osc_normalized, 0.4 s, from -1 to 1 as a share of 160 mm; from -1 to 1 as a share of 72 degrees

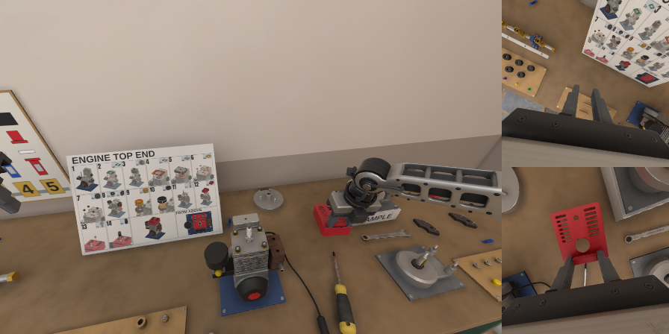R 460 -331 97, 21 -2 -98, -10 -100 0, 43. L 411 361 317, 27 11 -96, 27 -96 -3, 24. Base. Camera 128 -14 543, 82 -13 -55, -16 -99 0

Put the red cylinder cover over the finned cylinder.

[-0.145, 0.403, 0.432, -0.001, -0.003, 0.027, 0.40, 0.000, 0.000, 0.000, 0.000, 0.000, 0.000, 0.57, 0.000, 0.000, 0.000]
